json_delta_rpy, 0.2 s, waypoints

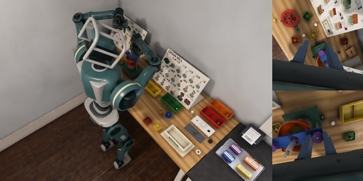R 427 162 209, 0 0 -100, -2 -100 0, 26. L 427 356 363, 19 24 -95, 78 -62 0, 43. Base. Camera -333 -783 1371, 38 47 -79, 78 -63 0

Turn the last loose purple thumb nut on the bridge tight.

{"right": {"position": {"x": 0.2, "y": -0.5, "z": -1.6}, "rotation": {"roll": 0.5, "pitch": 0.0, "yaw": -50.7}, "grip": 0.00}, "left": {"position": {"x": 0.1, "y": 0.1, "z": 0.4}, "rotation": {"roll": 0.0, "pitch": 0.2, "yaw": 0.2}}, "base": {"forward": 0.0, "left": -0.2, "turn_left": 0.0}}
